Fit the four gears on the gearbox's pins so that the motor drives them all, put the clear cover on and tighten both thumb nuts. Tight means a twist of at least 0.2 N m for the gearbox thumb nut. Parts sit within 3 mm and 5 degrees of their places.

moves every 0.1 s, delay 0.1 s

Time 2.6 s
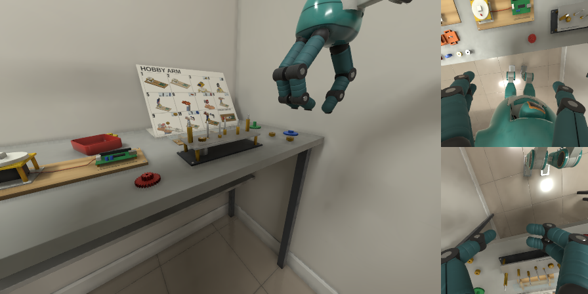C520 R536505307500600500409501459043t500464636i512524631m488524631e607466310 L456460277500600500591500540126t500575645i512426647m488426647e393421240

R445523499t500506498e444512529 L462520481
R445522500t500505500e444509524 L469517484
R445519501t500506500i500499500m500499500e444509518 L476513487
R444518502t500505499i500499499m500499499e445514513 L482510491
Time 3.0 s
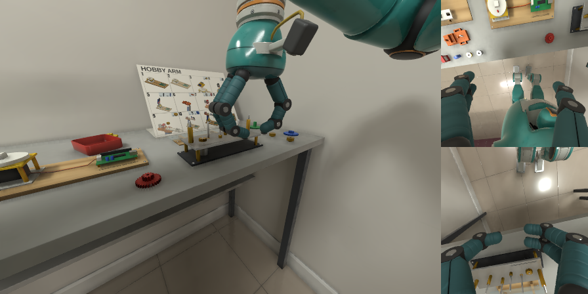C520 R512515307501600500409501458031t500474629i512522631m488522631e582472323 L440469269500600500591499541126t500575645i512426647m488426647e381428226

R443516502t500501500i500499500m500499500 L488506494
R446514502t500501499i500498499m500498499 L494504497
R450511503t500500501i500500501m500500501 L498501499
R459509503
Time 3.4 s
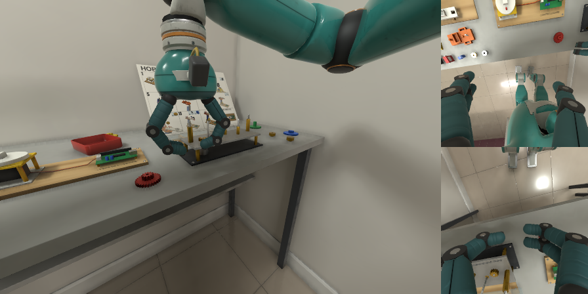C520 R487522308501600500409501458026t500477629i512521630m488521630e557478327 L434472266500600500591500541126t500575645i512426647m488426647e377431219

R468507502i500501500m500501500
R474505502
R479504502
R487502501
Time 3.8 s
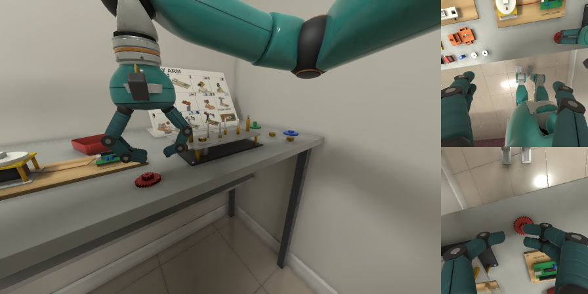C520 R470525309501600500409500458026t500477630i512521630m488521630e540480325 L434472266500600500591500541126t500575645i512426647m488426647e377431219

hold
hold
hold
hold
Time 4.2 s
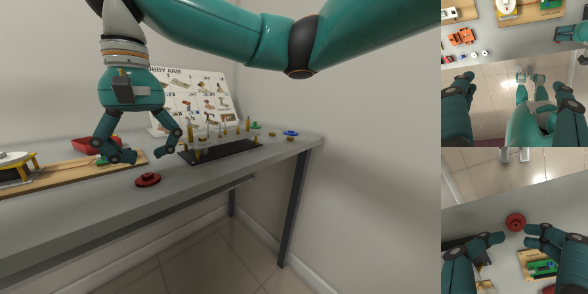C520 R468525309500600500409500458027t500477630i512521630m488521630e539480325 L434472266500600500591500541126t500575645i512426647m488426647e377431219

R499505500
R499510499
R499514498
R499515498
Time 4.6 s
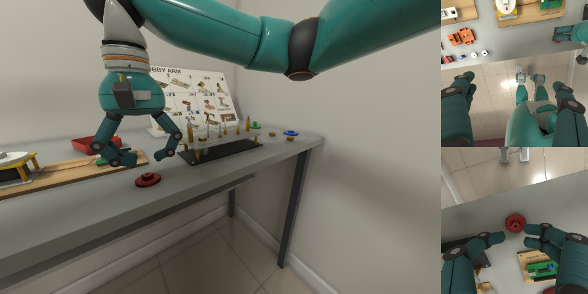C520 R468528309500600500409500458027t500477630i512521630m488521630e539482324 L434472266500600500591500541126t500575645i512426647m488426647e377431219

R499514499
R500511500
R500508500
R500506500
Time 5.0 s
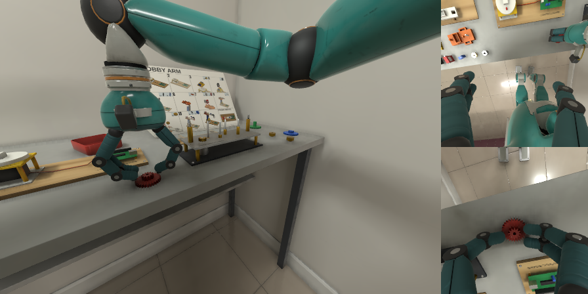C520 R467533308500600500409500459027t500477630i512521630m488521630e540484324 L434472266500600500591500541126t500575645i512426647m488426647e377431219

R500504500
R500503500
hold
hold
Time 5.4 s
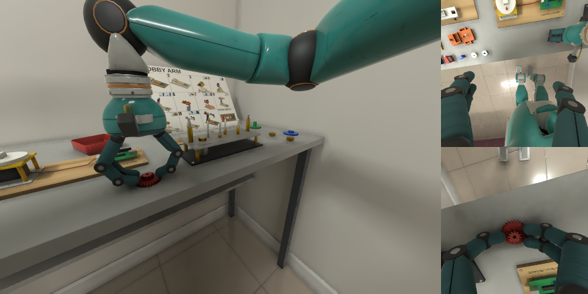C520 R467535308500600500409500459026t500478630i512521630m488521630e540485324 L434472266500600500591500541126t500575645i512426647m488426647e377431219

hold
hold
Rt500505500i500495500m500495500
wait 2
Rt500503500i500495500m500495500
Ri500495500m500495500
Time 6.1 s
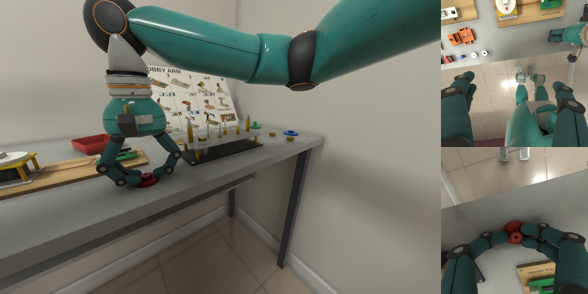C520 R467535308500600500409500459017t500482629i512517630m488517630e540485324 L434472266500600500591500541126t500575645i512426647m488426647e377431219

Rt500503500m500501500
Rt500498500i500498500m500502500
Rt500502498i500498499m500497499
Rt500505496i500495497m500493497
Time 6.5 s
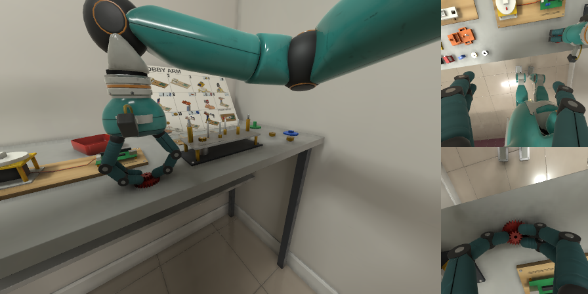C520 R467535308500600500409500458015t500483629i512513631m488516630e540485324 L434472266500600500591500541126t500575645i512426647m488426647e377431219

Rt500505497i500497498m500494498
R500497500t500505498i500497498
R500490500
R501479502500502500500t500506498i500495498m500496498
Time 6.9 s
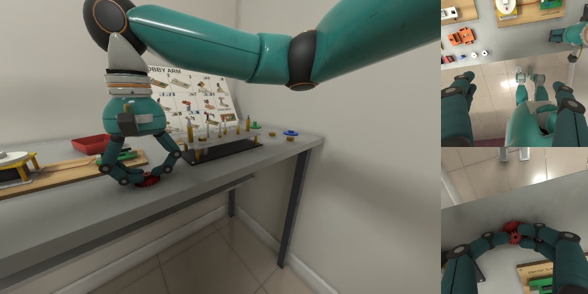C520 R467534308500600500409500459012t500484628i512513630m488513630e540485324 L434472266500600500591500541126t500575645i512426647m488426647e377431219

R503470505500505500500m500495498
R507465511500513500500e507472506
R512462518500523500500e514464508
R517463525500531500500e518472506 L500500500
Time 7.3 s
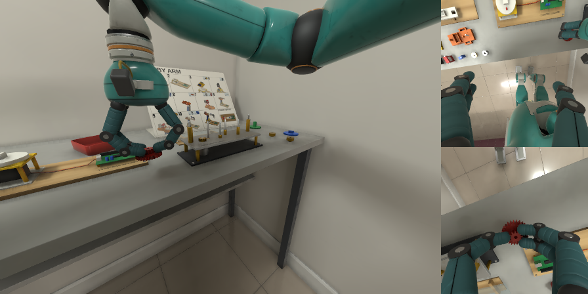C520 R470521312500600500404500472011t500485628i512512630m488514630e541478325 L434472266500600500591500541126t500575645i512426647m488426647e377431219

R521470530499534500500e524474505
R524475535500535500500e527472503
R526482538500535499500e527480501
R527487539500534499500
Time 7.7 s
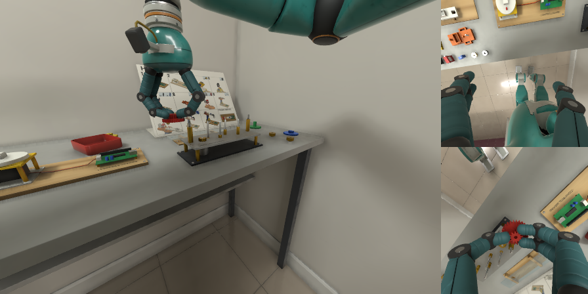C520 R479508325500600500403499524011t500485628i512512630m488514630e551465328 L434472266500600500591500541126t500575645i512426647m488426647e377431219

R527495537500531499500
R523502533500524500500
R518509526500515500500
R513512518501508500500
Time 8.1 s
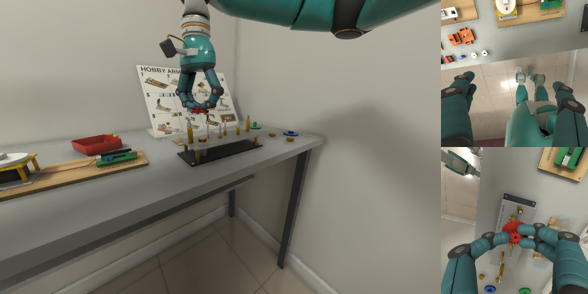C520 R490507340500600499421500561011t500485628i512512630m488514630e561463328 L434472266500600500591500541126t500575645i512426647m488426647e377431219

R507512510501503500500
R503509504
hold
R500501499500500500500
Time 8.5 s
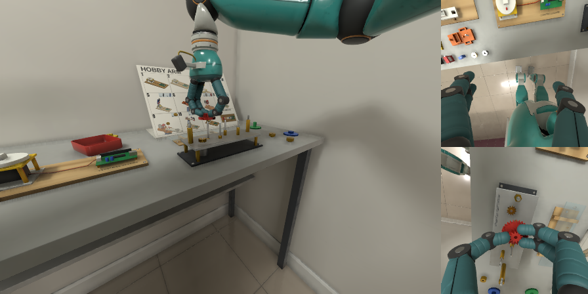C520 R493512344500600500424500565011t500485628i512512630m488514630e564465327 L434472266500600500591500541126t500575645i512426647m488426647e377431219

hold
hold
R500500501502498500500
R500501503504495500500
R501502503505494500500
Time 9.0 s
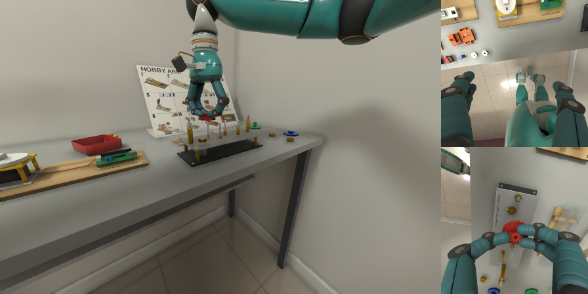C520 R493512344500600501423499564011t500485628i512512630m488514630e565465327 L434472266500600500591500541126t500575645i512426647m488426647e377431219

R501503502
R500503501
R500505500500499500500
R500506499
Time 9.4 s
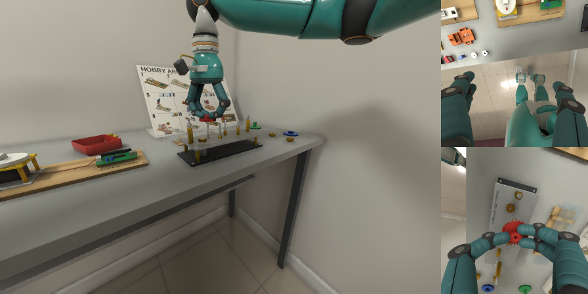C520 R493513346500600505420496560011t500485628i512512630m488514630e565465327 L434472266500600500591500541126t500575645i512426647m488426647e377431219

R500506500
R500505500
R500505500
R500506500
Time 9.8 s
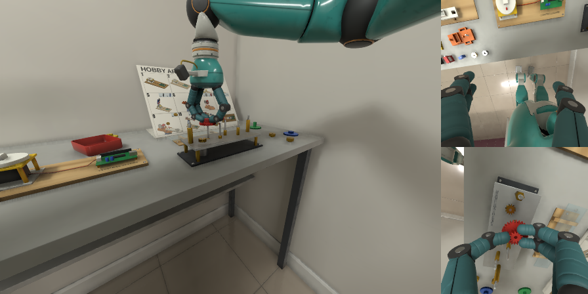C520 R493516345500600505420497559011t500485628i512512630m488514630e566467327 L434472266500600500591500541126t500575645i512426647m488426647e377431219

R500506500
R500505500
R500505500
R500506500
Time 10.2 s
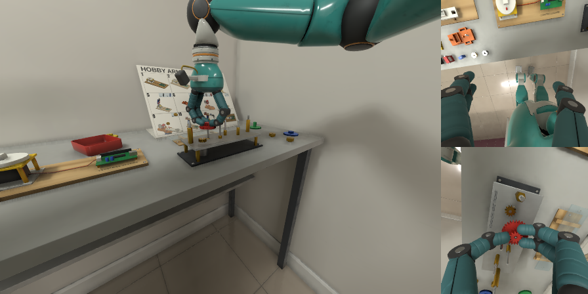C520 R493518345500600505420497559011t500485628i512512630m488514630e566468327 L434472266500600500591500541126t500575645i512426647m488426647e377431219

R500506500t500505498m500494497
R500506500
R500505500
R500505500
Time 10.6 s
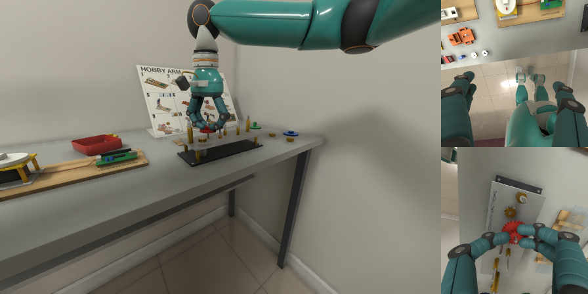C520 R493521346500600505420497559011t500485629i512512630m488513630e566469327 L434472266500600500591500541126t500575645i512426647m488426647e377431219

R500506500
R500506500
R500505500
R500505500
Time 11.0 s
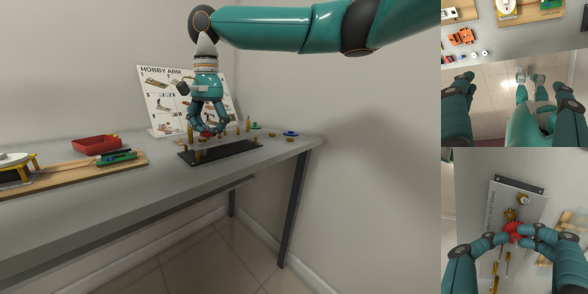C520 R493523346500600505420497559011t500485629i512512630m488513630e566471327 L434472266500600500591500541126t500575645i512426647m488426647e377431219

R500506500
R500505499
hold
Rt500506498i500495498m500493497
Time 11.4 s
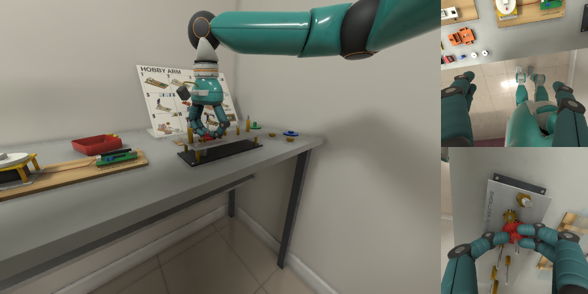C520 R493525346500600505420496559011t500485629i512512630m488513630e566471327 L434472266500600500591500541126t500575645i512426647m488426647e377431219

Rt500507497i500494498
R500501500t500508497m500492496
Rt500504498i500496498m500495498
R500500500t500501500i500500499m500499500
Rt500498500i500501500m500501500
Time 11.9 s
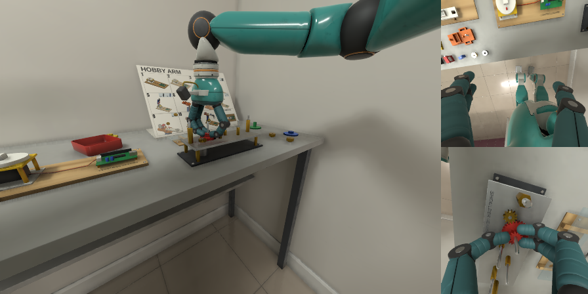C520 R493525346500600505420496559011t500485629i512512630m488513630e566471327 L434472266500600500591500541126t500575645i512426647m488426647e377431219

R500498500t500497500i500503500m500503500
R500495500t500496500i500504500m500504500
R500490500t500494500i500508500m500506500e500492501
R500485500t500496500
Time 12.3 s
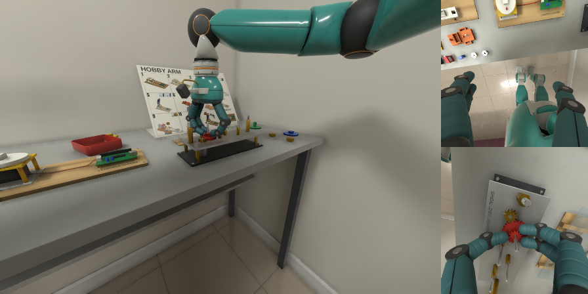C520 R493523345500600505420497559018t500481629i512515630m488517631e566471327 L434472266500600500591500541126t500575645i512426647m488426647e377431219

R500479500
R500475500
R500476501
R500479501
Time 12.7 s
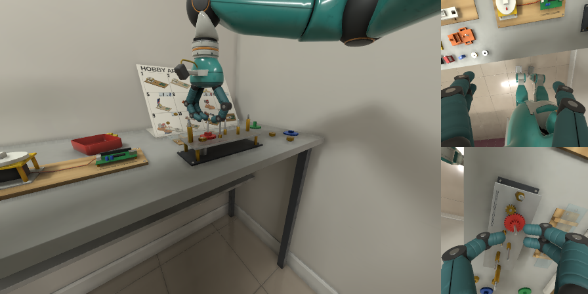C520 R493512345499600505420496559026t500478629i512521630m488521631e566465327 L434472266500600500591500541126t500575645i512426647m488426647e377431219

R500485500
R499491500
hold
hold
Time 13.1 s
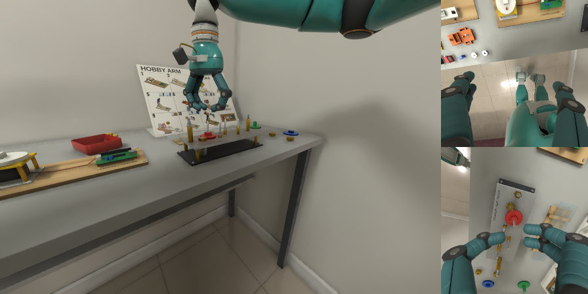C520 R493508346499600505420496559026t500478629i512521630m488521631e565463327 L434472266500600500591500541126t500575645i512426647m488426647e377431219

hold
B503500499
B514499495
B529498489
B543497484
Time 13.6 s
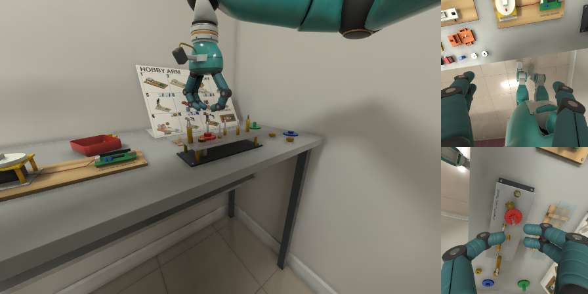C520 R493507346499600506420496560026t500478629i512521630m488521631e565463329 L434471267500600501592500540126t500575645i512426647m488426647e377431221

R499503504 B552496481
B555496479
B551497481
B542497484
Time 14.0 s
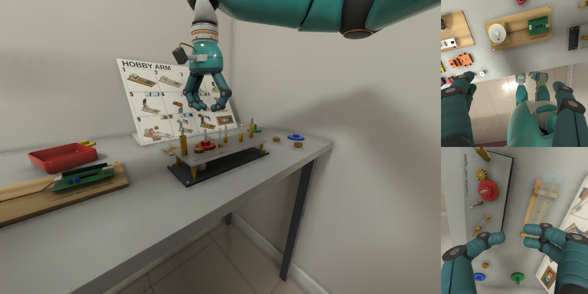C520 R492510351500600505420497560026t500478629i512521630m488521631e563465332 L432474272500600500592500540126t500575645i512426647m488426647e375433226

B528498489
B512499495
hold
hold
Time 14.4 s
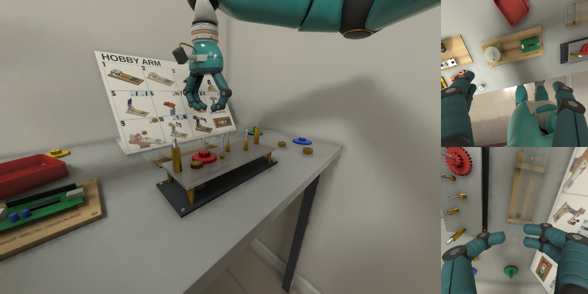C520 R491510349500600505420497560026t500478629i512521630m488521631e563464329 L432474270500600500592500540126t500575645i512426647m488426647e375432223

hold
hold
hold
hold
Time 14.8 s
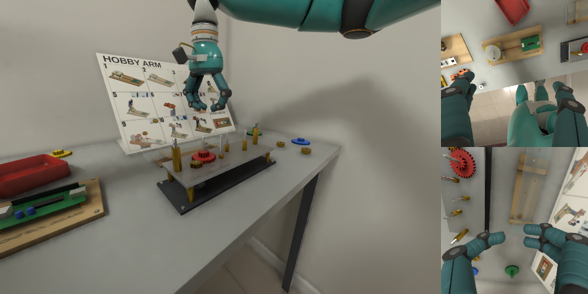C520 R491510349500600505420496560026t500478629i512521630m488521631e563464330 L432474270500600500592500540126t500575645i512426647m488426647e375432223

hold
hold
hold
hold
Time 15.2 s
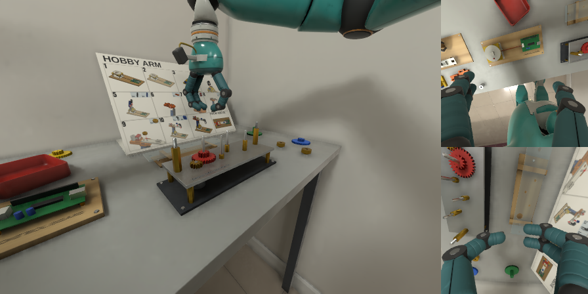C520 R491510349500600505420496560026t500478629i512521630m488521631e563464330 L432473270500600500592500540126t500575645i512426647m488426647e375432223

hold
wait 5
R507502502 L497504506500499500500t500492500i500508500m500508500
R515503504 L493510513500497500500t500488500i500512500m500512500
R525505507 L488516521500491500500t500489500i500511500m500511500
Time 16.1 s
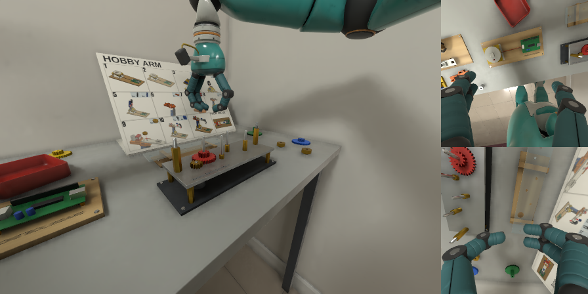C520 R494510350500600505420496560026t500478629i512521630m488521631e566465330 L430476272500600500591500542117t500568646i512433647m488433647e375434224

R533508509 L484520527500483500500t500491500i500511500m500511500
R542510512499500500500 L483521529500474500500t500493500i500511500m500511500
R549511514 L484521528500468500500t500494500i500511500m500511500
R552511514498500500500 L486519525500464501500t500494500i500511500m500511500e501504508
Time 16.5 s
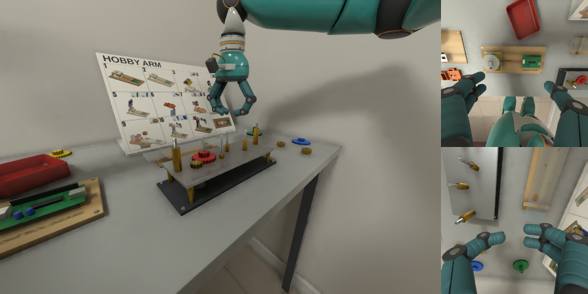C520 R509514354500600505420497560026t500478629i512521630m488521631e577465327 L424483283501600500574500567096t500559646i512445647m488445647e374437227

R553512514 L487517523500462501500t500494499i500511497m500511497e502502508
R554512514499500499500 L487516522501462500500t500493499i500511493m500511493e502503508
R553511514499500499500 L487517522501462500500t500492499i500512487m500512487e502504508
R553512515498500500500 L487516522500462500500t500491498i500512487m500512487
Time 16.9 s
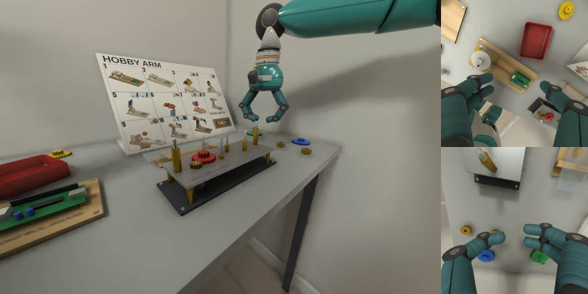C520 R535520360500600503420498560026t500478629i512521630m488521631e597463318 L417492295501600500519500598071t500550645i512462640m488462640e375439232

R553512515498500500500 L488515522500462501500t500491495i500511491m500511491
R549510514e519491485 L488516522501462501500t500491491i500511495m500511495
R545510511499500499500e515491487 L487517522501462500500t500489487i500510498m500510498
R538509509 L487516522500462500500t500489489i500506499m500506499
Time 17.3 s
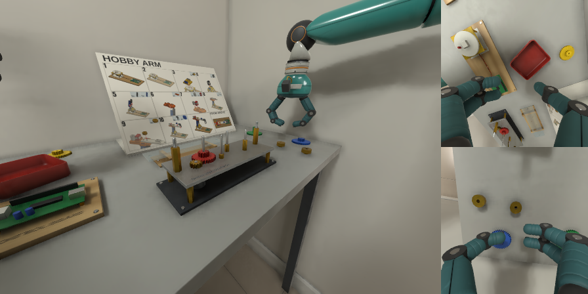C520 R555523366500600501420499560026t500478629i512521630m488521631e605461312 L413498303501600500468500595048t500539639i512474631m488474631e376441236

R530507508 L487517522500462500500t500491493i500504500m500504500
R522505506 L487516522501462500500t500493497
R514503504 L487516522501461501500t500495499
R507501502 L487516522500461501500t500495500
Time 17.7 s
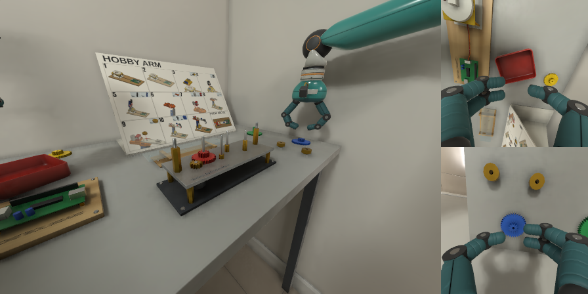C520 R567527369500600500420500560026t500478629i512521630m488521631e609460308 L407506313501600501421500561032t500528629i512479631m488479631e378444242

L487516523500462500500t500496500e509505516
L487517523501462500500t500494499i500503499m500503499e509504515
L487517524501463501500t500499500i500501500m500501500
L485519526501464501500t500499501i500499500m500499500
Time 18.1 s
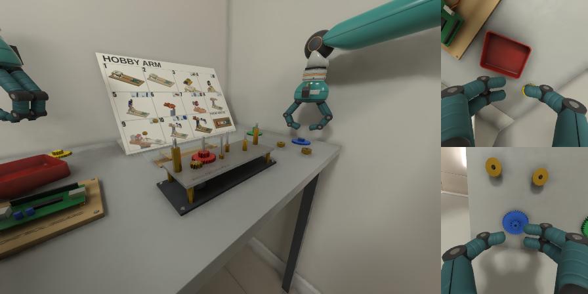C520 R568526369500600500420500560026t500478629i512521630m488521631e609459308 L400514325500600501400500500024t500522629i512480630m488480630e383448251

L483522529500467501500
L484520528501476500500i500499500m500499500
R500500500 L486518525501485500500
L489513519501492501500
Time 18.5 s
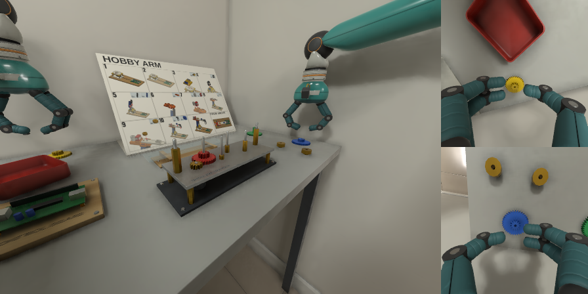C520 R568527369500600500420500560026t500478629i512521630m488521631e609460308 L394523335500600501407500464026t500522630i512479630m488479630e389454259

L493509512
L496504506
L499501502500500500500
hold
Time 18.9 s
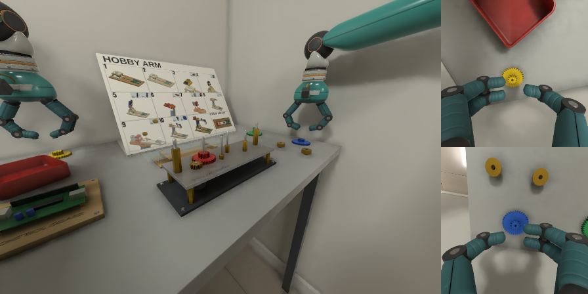C520 R568527369500600500420500560026t500478629i512521630m488521631e609460308 L392526340499600501408500460026t500522630i512479630m488479630e394458264

hold
L500505501501500501500
L500509503
L500512504501500501500
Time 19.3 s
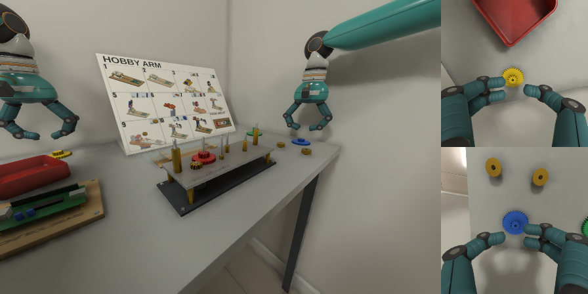C520 R568527369500600500420500560026t500478629i512521630m488521631e609460308 L392527340498600502408499460026t500522630i512479630m488479630e394459264

L500514505502500501500
L500515504501500501500
L500514503501500501500
L500513502
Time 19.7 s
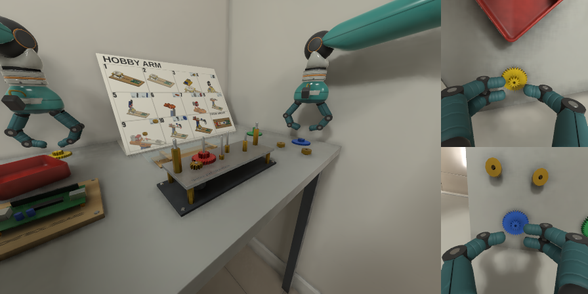C520 R568527369500600500420500560026t500478629i512521630m488521631e609460308 L392533342497600503408499460026t500522630i512479630m488479630e395462266

L500510501
L500508500
L500506500
L500505500
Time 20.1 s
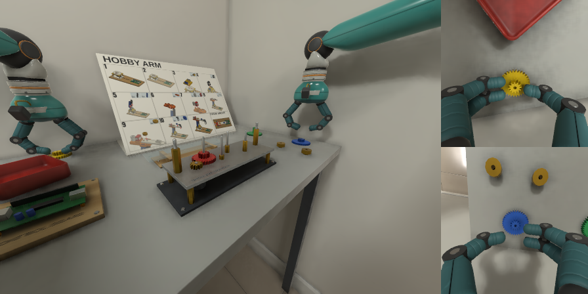C520 R568527369500600500420500560026t500478629i512521630m488521631e609460308 L392538342497600504408499460026t500522630i512479630m488479630e396465266

hold
L500501500
hold
Li500500501
hold
Lt500495500i500503501m500504500
Li500504500m500505500
Li500505500
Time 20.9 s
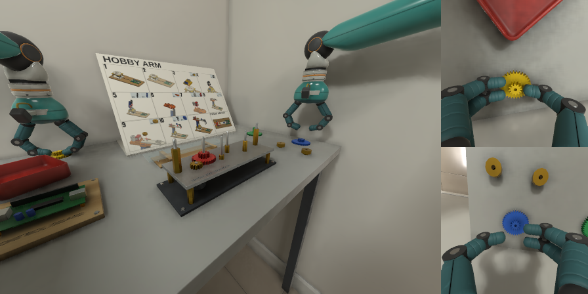C520 R568527369500600500420500560026t500478629i512521630m488521631e609460308 L392538342497600504408499460024t500521630i512480630m488480630e396465266

Lt500502499i500500501m500505500
Lm500505500
Lt500503500m500505500
Lm500505500
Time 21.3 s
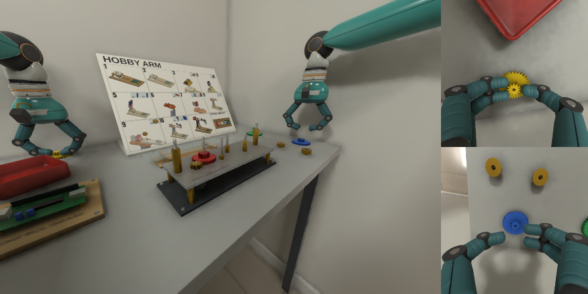C520 R568527369500600500420500560026t500478629i512521630m488521631e609460308 L392538342497600504408499460018t500520629i512484630m488486631e396465266

Lt500496499i500502500m500502499
Lt500492496i500505498m500503497
Lt500488495i500509497m500506496
Lt500492497i500506498m500504498
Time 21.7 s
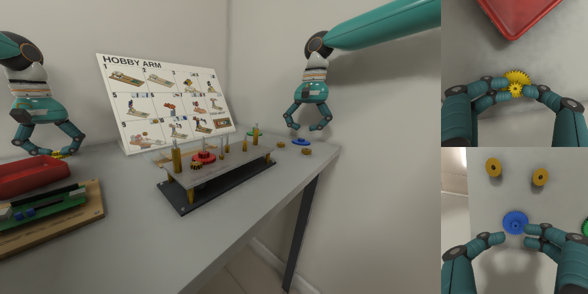C520 R568527369500600500420500560026t500478629i512521630m488521631e609460308 L392539342497600504408499460012t500517628i512485629m488490629e396465266

Lt500495499
L500499500i500504499
L500492500
L501484500t500494498i500505499m500506498
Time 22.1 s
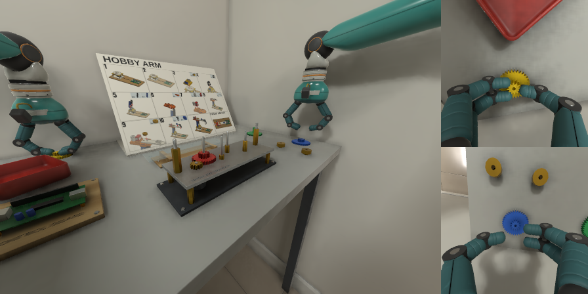C520 R568527369500600500420500560026t500478629i512521630m488521631e609460308 L392539342497600504408499460011t500516629i512486629m488489630e396465266

L509475498500502500500
L518470495500504500500
L531469492500508500500t500494497i500506497
L543472488499514500500
